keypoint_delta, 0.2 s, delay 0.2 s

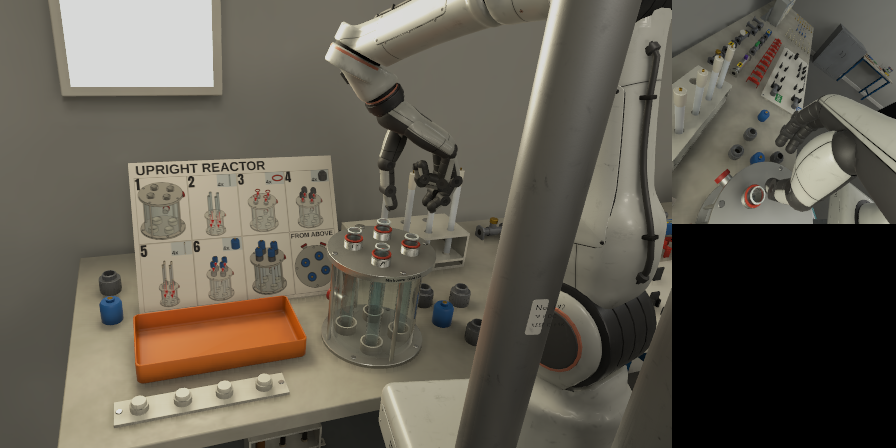R 165 377 936, -1 100 -1, 98 1 22, 53, tips 21 29 177, 33 104 178, 9 104 178, -14 57 94, -30 56 84. Base. Camera 642, 3 42 91, 100 -7 0

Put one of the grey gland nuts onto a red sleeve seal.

R581515543502500491504499513t500500500i500500500m500500500r500500499l500500500 B500500500
